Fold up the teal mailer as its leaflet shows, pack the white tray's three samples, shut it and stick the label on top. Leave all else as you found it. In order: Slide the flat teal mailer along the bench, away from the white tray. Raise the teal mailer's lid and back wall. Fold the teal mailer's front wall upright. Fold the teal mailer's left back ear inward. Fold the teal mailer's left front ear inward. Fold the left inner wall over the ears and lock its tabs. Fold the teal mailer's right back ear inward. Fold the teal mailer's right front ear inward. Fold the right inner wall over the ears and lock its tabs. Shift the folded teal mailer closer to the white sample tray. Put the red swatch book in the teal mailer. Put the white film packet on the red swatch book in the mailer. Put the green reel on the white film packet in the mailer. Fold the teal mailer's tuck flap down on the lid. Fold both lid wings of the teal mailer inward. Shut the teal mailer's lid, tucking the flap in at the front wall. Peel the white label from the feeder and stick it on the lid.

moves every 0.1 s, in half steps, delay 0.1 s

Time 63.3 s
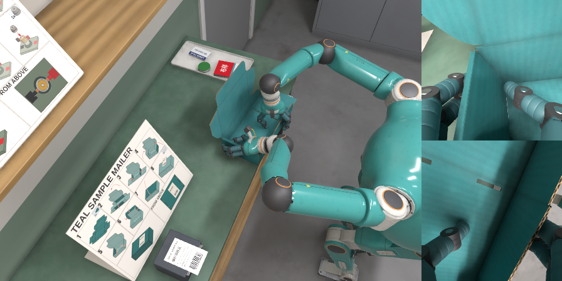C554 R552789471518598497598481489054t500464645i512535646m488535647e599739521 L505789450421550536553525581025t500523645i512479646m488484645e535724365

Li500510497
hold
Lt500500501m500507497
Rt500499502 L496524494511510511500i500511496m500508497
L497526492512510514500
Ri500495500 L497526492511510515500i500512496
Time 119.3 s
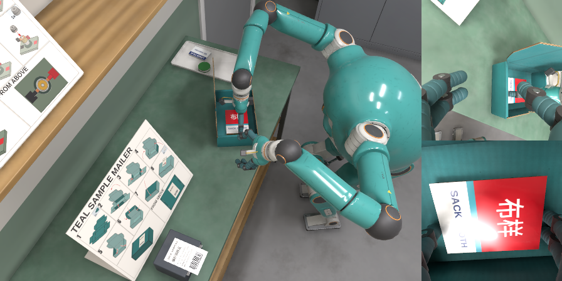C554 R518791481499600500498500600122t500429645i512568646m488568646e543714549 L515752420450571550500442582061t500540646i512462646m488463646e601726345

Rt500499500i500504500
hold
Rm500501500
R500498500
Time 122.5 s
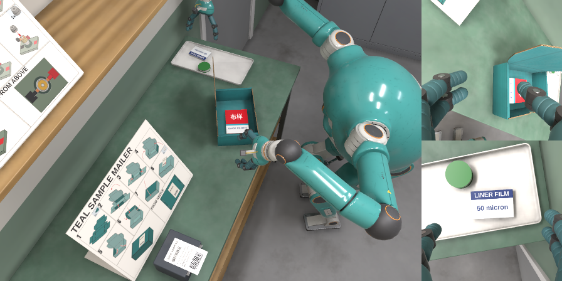C554 R480767589486596476414501552126t500428645i512571647m488571646e561724592 L515752420450571550500442582061t500540646i512462646m488463646e601726345

hold
hold
R499504497503500499500t500501500i500499500m500498500
R494524489511502494500t500509500i500491500m500490500
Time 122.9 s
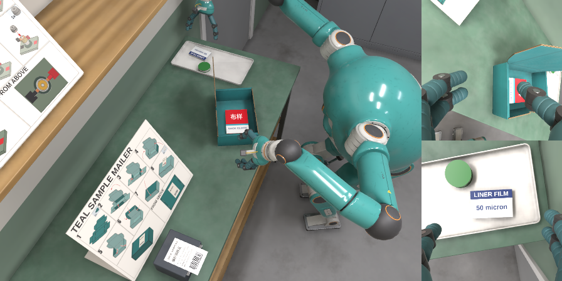C554 R480767589486596477414500552126t500428645i512571647m488571646e561724593 L515752420450571550500442582061t500540646i512462646m488463646e601726345

R487546479521502487500t500508501i500497501m500497501
R483558473524500484500t500512503i500491503m500491503
R483558473524500484500t500501500i500496500m500495500
R487552479521500487500i500498499m500497499
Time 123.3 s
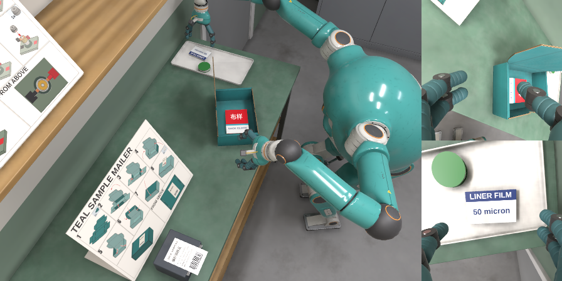C554 R478776585495599491415500552109t500438647i512565648m488564648e557726588 L515752420450571550500442582061t500540646i512462646m488463646e601726345

R493544486515500491500t500498498i500500498m500500498
R496540494t500501499i500498499m500499499
R499534497503500499500t500503500
R498526499t500509501i500493501m500492501
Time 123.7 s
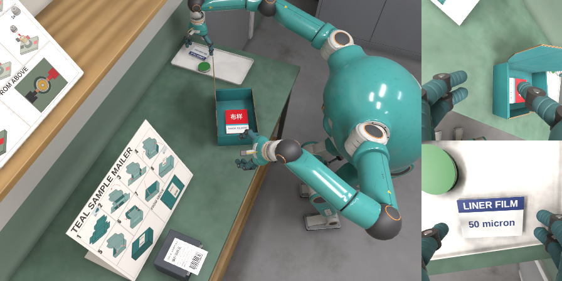C554 R476786583500600500415500553106t500438646i512561647m488560646e551729583 L515752420450571550500442582061t500540646i512462646m488463646e601726345

R500518500t500520501i500485501m500484501
R500514500t500503500i500497500m500497500
R500512500t500494499i500503499m500505499
R500514500t500490498i500508499m500509499
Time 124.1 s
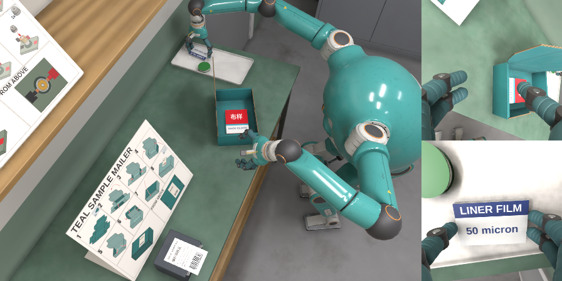C554 R476789583500600500415500552089t500447647i512553647m488553647e551731583 L515752420450571550500442582061t500540646i512462646m488463646e601726345

R500512500t500494499m500506500
R500510500m500504500
Rt500501500
Rt500501500m500504500
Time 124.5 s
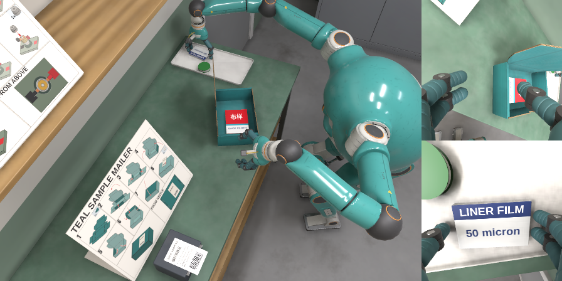C554 R476791583499600500415499553102t500439645i512559647m488557647e552731584 L515752420450570550500442582061t500540646i512462646m488463646e601726345

hold
Rt500506500i500496500m500497500
R499508502i500495500m500496500
Ri500495500m500495500
Ri500495500m500494500
Ri500495500m500494500
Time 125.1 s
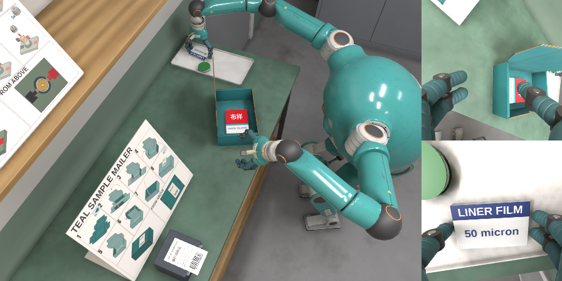C554 R476791583499600500415499553095t500444645i512556646m488555646e552731584 L515752420450571550500442582061t500540646i512462646m488463646e601726345

Rt500503500i500494500
Rt500499500i500494500m500493500
Ri500494501m500493501
Ri500493501m500493501
Rm500493501
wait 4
Ri500499500
Rt500504501i500497501m500497501
Rt500508501i500495501m500494501
Rt500511501i500492501m500491501
Rt500511500i500491500
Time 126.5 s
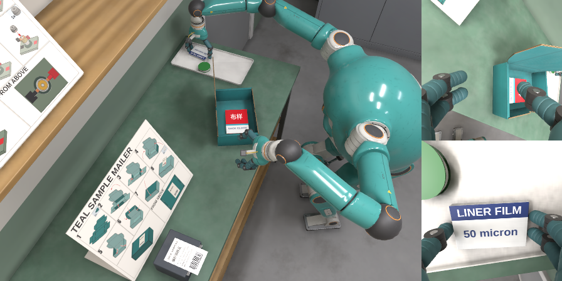C554 R476791583499600500415499552090t500445646i512553647m488553646e552731584 L515752420450571550500442582061t500540646i512462646m488463646e601726345

hold
R502506501i500492500m500490500
Ri500492500
Rt500508500m500489500
R503504499i500491500
hold
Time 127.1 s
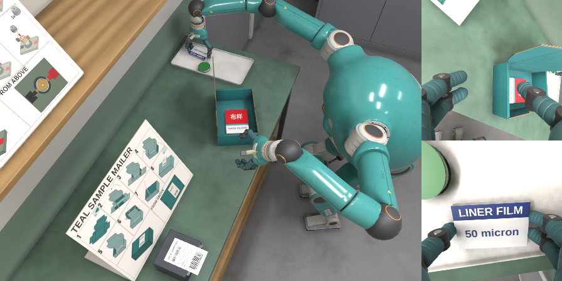C554 R476791583499600500415499552085t500449646i512551646m488551646e552731584 L515752420450571550500442582061t500540646i512462646m488463646e601726345

hold
R503492499
R507474499
R512446497
R519422495e516460504
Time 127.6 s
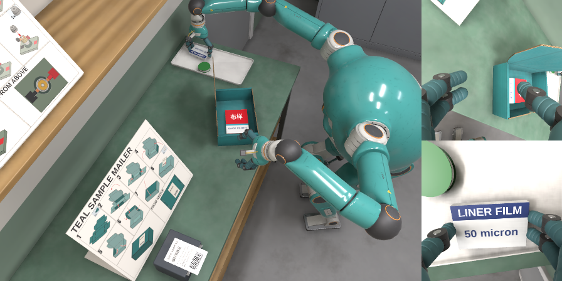C554 R477787583500600500415500552085t500448645i512550646m488550646e552730584 L515752420450571550500442582061t500540646i512462646m488463646e601726345

R526412489500502500500e519452506
R535414480500508500500e528452512
R553434457499520497500
R568456436499532497500
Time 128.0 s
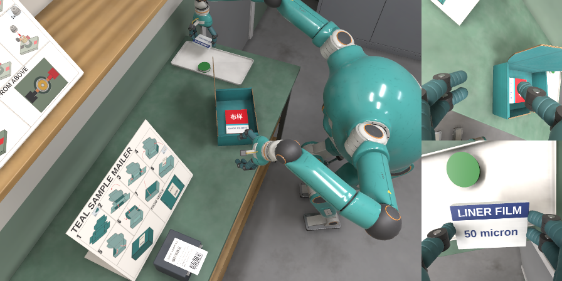C554 R483769580499600500417499556085t500448645i512550646m488549646e557721586 L515752420450571550500442582061t500540646i512462646m488463646e601726345

R578478422500540500500
R583492416500544500500
R585498412499546497500
R584500410499546497500
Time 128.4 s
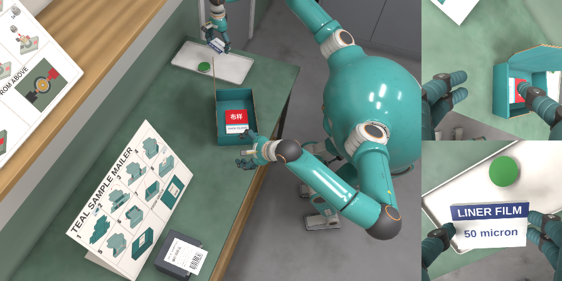C554 R500765563499600500437499578085t500448645i512550646m488549646e567716594 L515752420450571550500442582061t500540646i512462646m488463646e601727345

R579500412498546499500e521482507
R576500408498544499500e512476497
R558502405499536497500e489486485
R539504403499528497500e469492470
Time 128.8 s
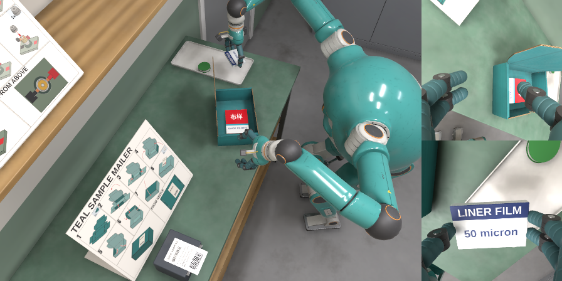C554 R517765544499600500465499594085t500448645i512550646m488549646e572712596 L515752420450571550500442582061t500540646i512462646m488463646e601726345

R517506403499522497500
R504504404498516499500
R498504402498514499500
R497506403500512500500
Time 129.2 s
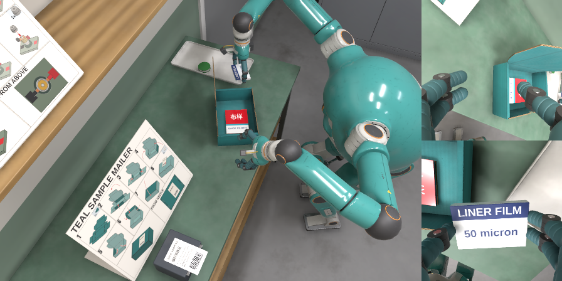C554 R521766523500600500480500598085t500448645i512550646m488549646e564710587 L515752420450571550500442582061t500540646i512462646m488463646e601726345

R497506405500512500500e461482429
R497504405498510499500e465482424
R496504403498510499500
R497506405500512500500
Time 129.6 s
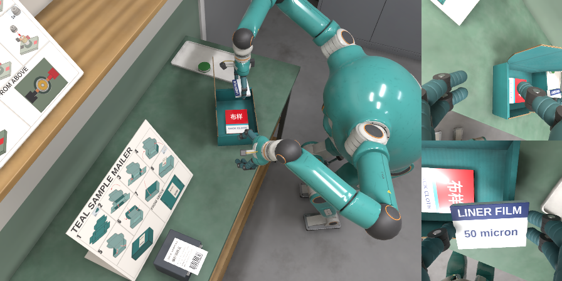C554 R520767500501600500489500599085t500448645i512550646m488549646e553706567 L515752420450571550500442582061t500540646i512462646m488463646e601726345

R497504405499512502500
R497504410499510502500
R497502445498506499500
R499502482
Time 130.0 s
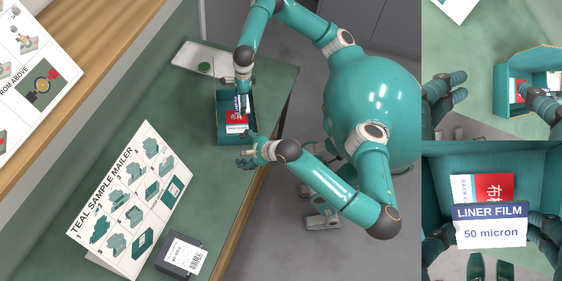C554 R519768482500600500496500600085t500448645i512549646m488549646e548706552 L515752420450571550500442582061t500540646i512462646m488463646e601726345

Rt500510500i500493500m500492500
R501500503
R500504500
R498526499
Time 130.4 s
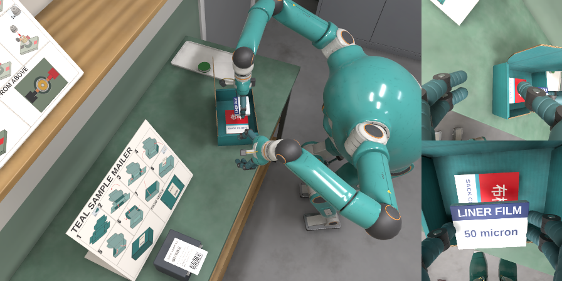C554 R519769482500600500496500600085t500448645i512550646m488549646e548706552 L515752420450571550500442582061t500540646i512462646m488463646e601726345

R496550500e492512499
R496562500
R496560498
R498556499
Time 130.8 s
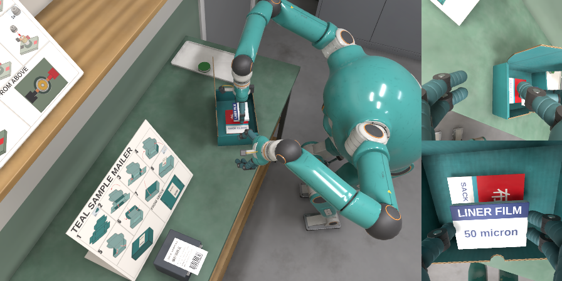C554 R519779482501600500496500600085t500448645i512550646m488549646e547708552 L515752420450571550500442582061t500540646i512462646m488463646e601726345

R497546501
R499534502
R500522500
R500512500
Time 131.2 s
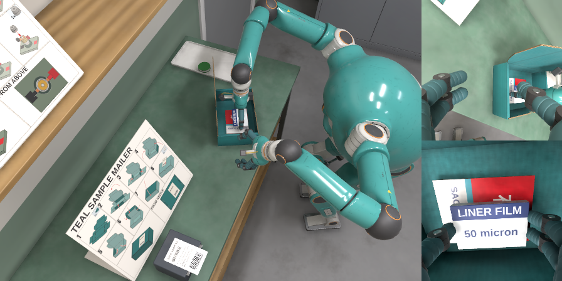C554 R518788483501600499496501600085t500448645i512550646m488549646e544713552 L515752420450571550500442582061t500540646i512462646m488463646e601726345

hold
R500504500500500500500
hold
R500500500
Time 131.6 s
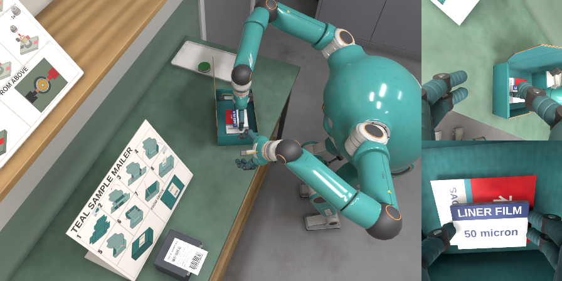C554 R518788483500600500496500600085t500448645i512550646m488550646e544713551 L515752420450571550500442582061t500540646i512462646m488463646e601726345

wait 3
Rt500509500i500494500m500493500
Rt500504500i500498500m500497500
Rt500499500i500501500m500501500
Rt500498500i500502500m500502500
Rt500497500i500503500m500503500
Rt500496500i500504500m500504500
Ri500504500m500504500
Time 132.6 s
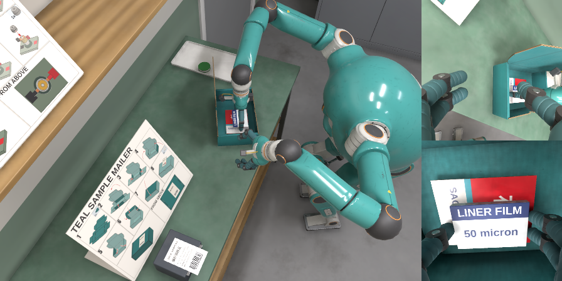C554 R518788483500600500496500600090t500445645i512552646m488552646e544713552 L515752420450571550500442582061t500540646i512462646m488463646e601726345

Rt500499500
hold
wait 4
R500484500
R502462501
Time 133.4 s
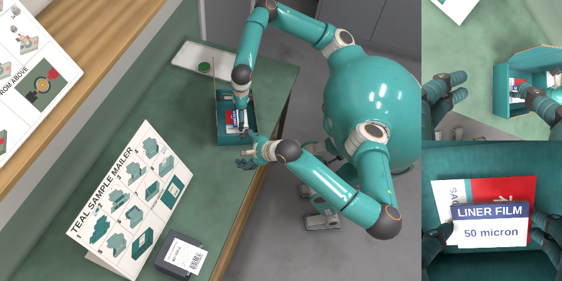C554 R518788483500600500496500600095t500443645i512555646m488555646e544713552 L515752420450571550500442582061t500540646i512462646m488463646e601726345

R503436499
R504420502
R506418526
R506432559e531470550
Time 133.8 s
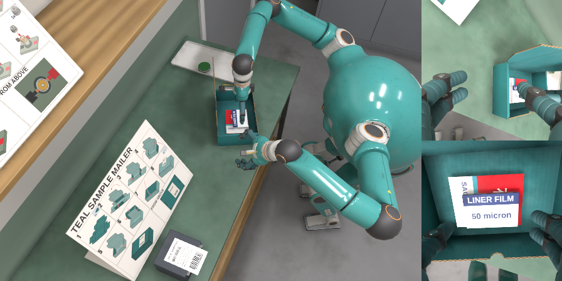C554 R519771484500600500496500600095t500443645i512555646m488555646e548707554 L515752420450571550500442581061t500540646i512462646m488463646e601726345

R506458589e534482573
R504482608e537498592
R504496619e541510598
R505500622502500501500e546516596
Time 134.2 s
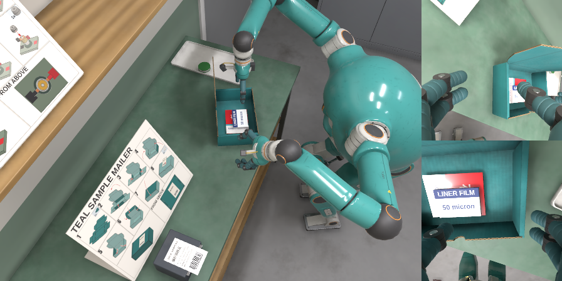C554 R520766503500600499496501600095t500443645i512555646m488555646e554705567 L515752420450570550500442581061t500540646i512462646m488463646e601726345

R505498622e551520591
R503496621e556520584
R493498619499496502500e552524572
R478500614498488506500e551528565
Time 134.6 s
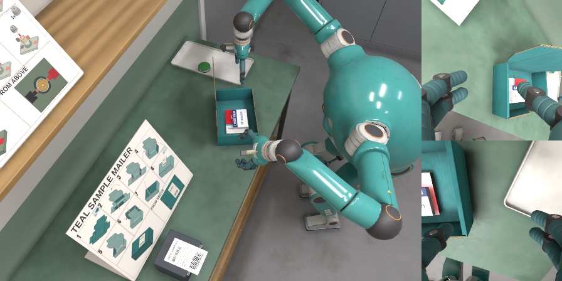C554 R521765529500600499496501600095t500443645i512555646m488555646e565709587 L515752420450570550500442581061t500540646i512462646m488463646e601726345

R455502602498476510500e537526546
R431504590497464516500
R415504579495456522500
R406506573492450523500
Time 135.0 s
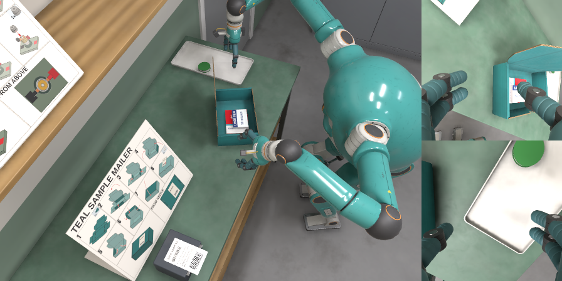C554 R509766550491600495476502597095t500443645i512555646m488555646e573715598 L515752420450571550500442582061t500540646i512462646m488463646e601726345

R403506570492448523500
R406506569494452524500
R434504548497466518500
R473502517
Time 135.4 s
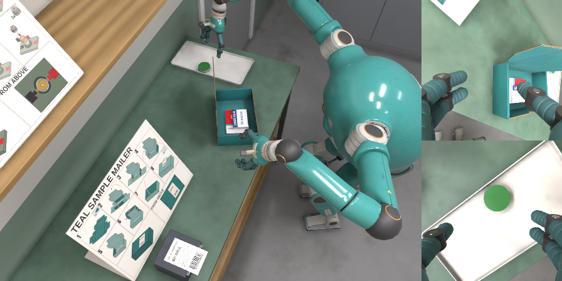C554 R489767564479597485444501583095t500443645i512555646m488555646e572720599 L515752420450571550500442582061t500540646i512462646m488463646e601726345

R494498498
hold
hold
hold
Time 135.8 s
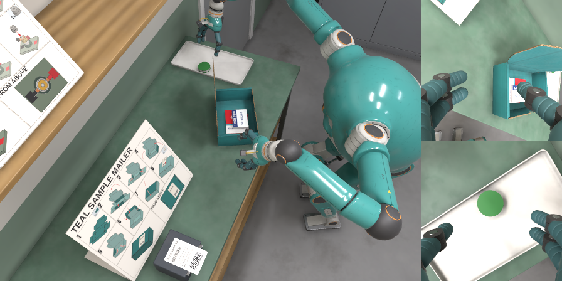C554 R487767565478596484441500581095t500443645i512555646m488555646e571721599 L515752420450571550500442582061t500540646i512462646m488463646e601726345

R488528493507500488500t500509500i500492500m500492500e470494474
R477556484516500477500t500505500i500498500m500498500
R470568479521500472500t500510501i500493501m500493501
R472566484520500474500t500499500i500496500m500496500
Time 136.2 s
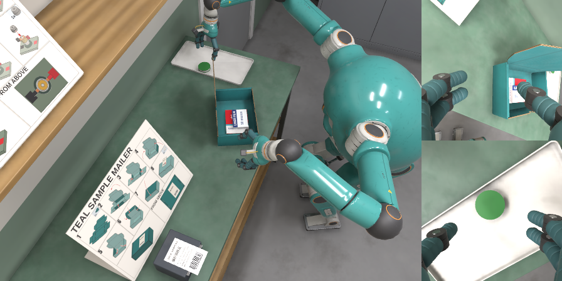C554 R485774563489599492441500581086t500449645i512551646m488551646e564720594 L515752420450571550500442582061t500540646i512462646m488463646e601726345

R481554490513500484500t500507500i500494500m500495500
R492546494506500492500i500495500m500495500
R496536498t500502500i500495500m500495500
R498528499t500500499
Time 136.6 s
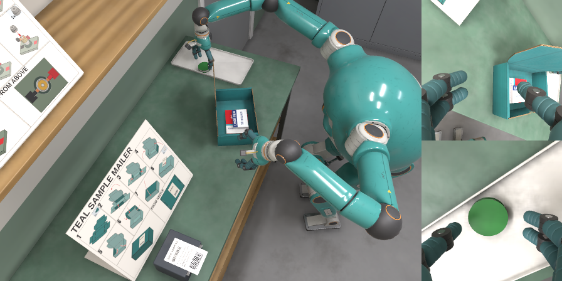C554 R481786561500600499441501581073t500455646i512545646m488545647e553726584 L515752420450571550500442582061t500540646i512462646m488463646e601726345

R500522500502500501500t500501500
R500518500
R500514500t500510500i500492500m500491500
R500514500t500501500i500499500m500499500
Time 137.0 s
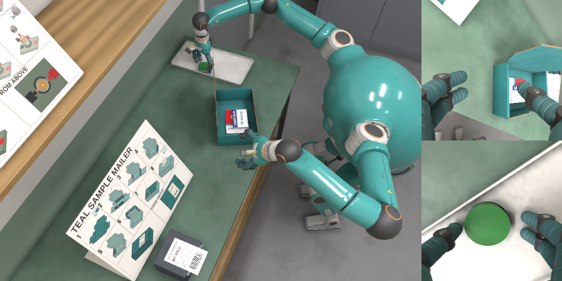C554 R481790561500600500441500581068t500457646i512542646m488543646e553727584 L515752420450571550500442582061t500540646i512462646m488463646e601726345

Ri500501500
Rm500502500
Ri500503500
hold
Rt500504500i500496501m500496501
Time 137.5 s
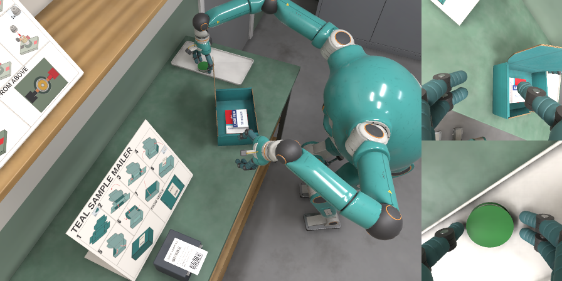C554 R481791561499600501441499581068t500457645i512541646m488543646e553727584 L515752420450571550500442582061t500540646i512462646m488463646e601726345

Rt500505500i500495500m500495500
hold
Rt500505500i500495500m500495500
hold
Rt500505500i500495500
Rt500505500m500495500
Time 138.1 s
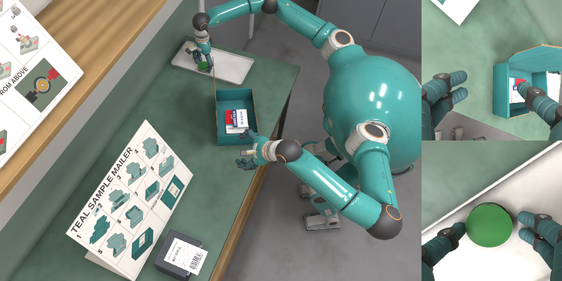C554 R481791561499600501441499581063t500460646i512539646m488541646e553727584 L515752420450571550500442582061t500540646i512462646m488463646e601726345

Rt500505500i500495500
Rt500505500
Rt500505500i500500501m500500501
Rt500505500
Rt500505500
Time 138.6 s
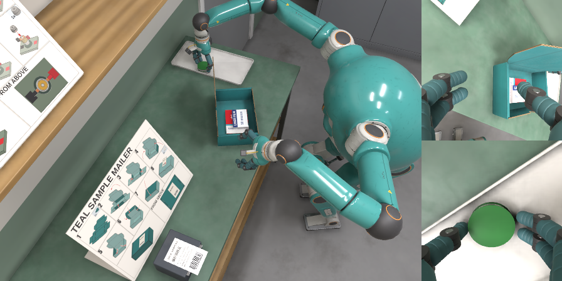C554 R481790561499600500441499581058t500464646i512538647m488540646e553727584 L515752420450571550500442582061t500540646i512462646m488463646e601726345

Rt500506500
hold
Rt500506500
Rt500506500
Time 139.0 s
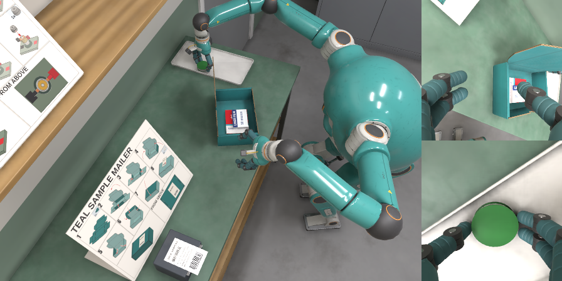C554 R481790561499600501441499581055t500468646i512539647m488541647e553727584 L515752420450570550500442582061t500540646i512462646m488463646e601726345

Rt500506500
Rt500504499i500500499
Rt500505498i500497499m500497499
Rt500508497i500494499m500494499
Rt500510497i500491499m500492499
Rt500509498
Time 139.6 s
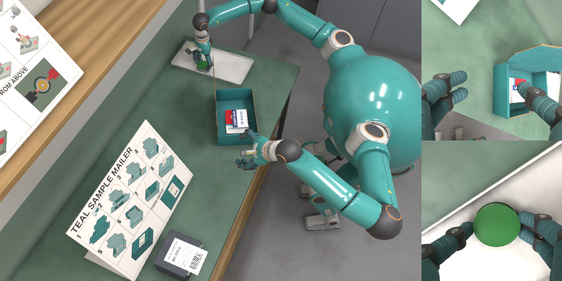C554 R481791561499600501441499581052t500471645i512539646m488540646e553727584 L515752420450571550500442582061t500540646i512462646m488463646e601726345

R502506501i500492500
Rm500495500
hold
R502504501
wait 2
R502490501
R502472501
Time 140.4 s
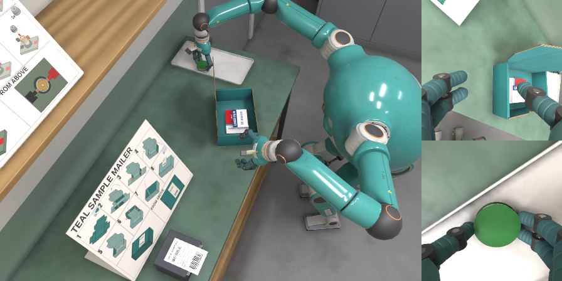C554 R481791561499600501441499581050t500472645i512539646m488538646e553727584 L515752420450571550500442582061t500540646i512462646m488463646e601726345

R503438499498500499500i500490499
R505412498e505464489
R518402493500504500500e516452494
R538408481500512500500
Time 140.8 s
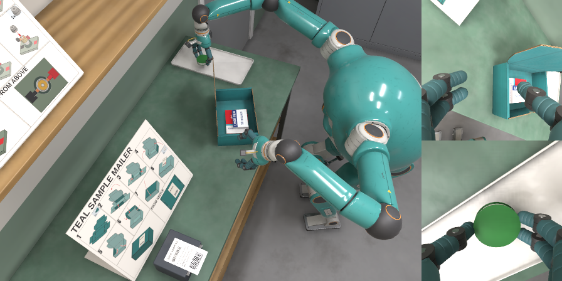C554 R482779561500600500441500581049t500472645i512539647m488538646e554723583 L515752420450571550500442582061t500540646i512462646m488463646e601726345

R571438465500524500500
R599472451501532498500
R613490444499536497500
R613496439499538497500
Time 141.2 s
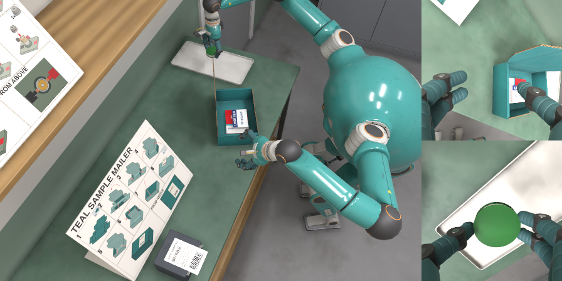C554 R496765554499600500454499589049t500472645i512539647m488538646e562715589 L515752420450571550500442582061t500540646i512462646m488463646e601726345

R602500428499536497500e533482518
R583502418501530498500
R553504405498522499500
R525506400498516499500
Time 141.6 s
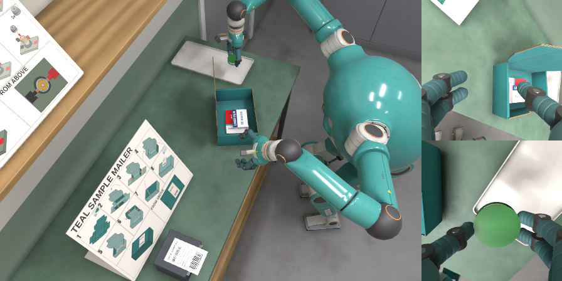C554 R517765539500600500478499598049t500472645i512539647m488538646e570711593 L515752420450571550500442582061t500540646i512462646m488463646e601726345

R508506395499512497500e455476437
R498506397499508497500e454476429
R496506396500506500500
R495506398500508500500
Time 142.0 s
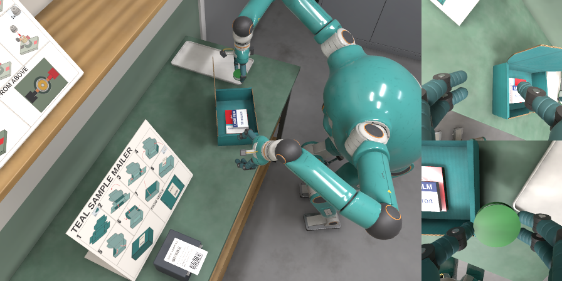C554 R520766518500600500487500599049t500472645i512539647m488538646e561707581 L515752420450571550500442582061t500540646i512462646m488463646e601726345

R495506398498508499500
R498506397498508499500e468490417
R498506397499506502500e473490410
R497504405499506502500e479494417
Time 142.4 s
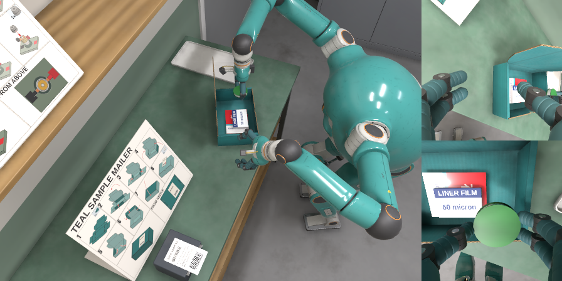C554 R520768496501600500493500600049t500472645i512539647m488538646e552705563 L515752420450571550500442582061t500540646i512462646m488463646e601726345

R497504440
R500500480
R500500500
hold
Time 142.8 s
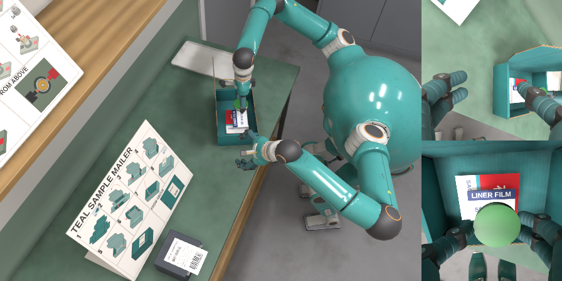C554 R519768482500600500496500600049t500472645i512539647m488538646e549704551 L515752420450571550500442582061t500540646i512462646m488463646e601726345

R500504500
R499524502
R497544501
R496556500500502500500
